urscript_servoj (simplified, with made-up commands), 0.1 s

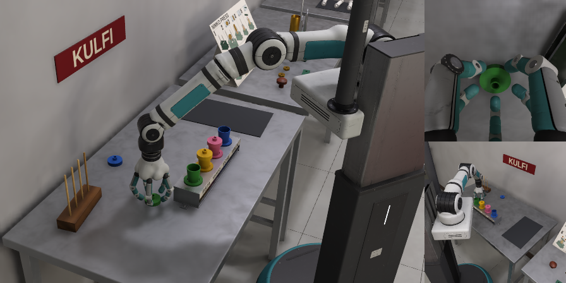R joints -80 80 49 0 52 -105, 182 686 26, 0 -1 -100, -100 -9 0, 56, tips 0 -35 146, 34 -11 146, 21 29 146, -21 29 146, -34 -11 146. Torso joints 811. Base. Camera -1091 1148 1123, 74 -39 -55, -44 -90 4
servoj([-1.3935, 1.3915, 0.8537, 0.0038, 0.8991, -1.8403])
rq_move(165)
set_thumb([0.000, -0.035, 0.146])
set_index([0.034, -0.011, 0.146])
set_middle([0.021, 0.029, 0.146])
set_ring([-0.021, 0.029, 0.146])
set_little([-0.034, -0.011, 0.146])
set_torso([0.811])
set_base([0.000, 0.000, 0.0000])

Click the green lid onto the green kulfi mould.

servoj([-1.3930, 1.4081, 0.8507, 0.0052, 0.8741, -1.8419])
rq_move(176)
set_thumb([0.000, -0.032, 0.146])
set_index([0.030, -0.010, 0.146])
set_middle([0.018, 0.026, 0.146])
set_ring([-0.020, 0.027, 0.146])
set_little([-0.030, -0.010, 0.146])
set_base([0.000, 0.000, -0.0001])
